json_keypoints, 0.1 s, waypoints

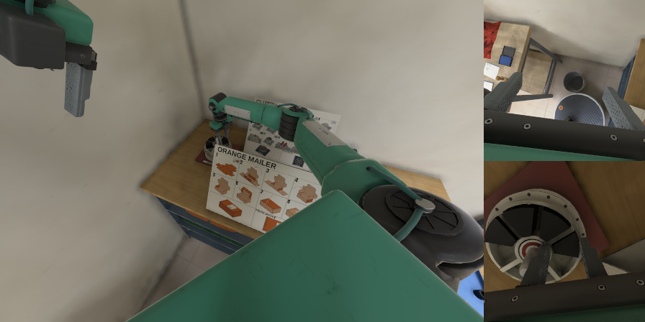R 768 -291 96, 0 -1 -100, 28 -96 1, 41. L 379 99 589, 10 59 -80, 64 -66 -40, 110. Base. Head -30 49. Camera 124 -40 684, 57 -33 -75, -50 -87 0
{"right": {"points": [768.0, -289.3, 216.3, 759.1, -261.1, 96.0, 776.3, -320.0, 96.6]}, "left": {"points": [367.1, 28.6, 685.5, 420.5, 56.2, 563.0, 337.1, 141.4, 614.9]}, "base": [0.0, 0.0, 0.000], "head": [-0.520, 0.851]}

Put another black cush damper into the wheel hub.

{"right": {"points": [768.4, -290.5, 221.9, 759.7, -261.3, 101.8, 776.8, -320.3, 101.9]}, "left": {"points": [367.2, 28.8, 685.5, 420.6, 56.5, 562.9, 337.2, 141.7, 614.9]}, "base": [0.3, 0.0, -0.001], "head": [-0.518, 0.851]}
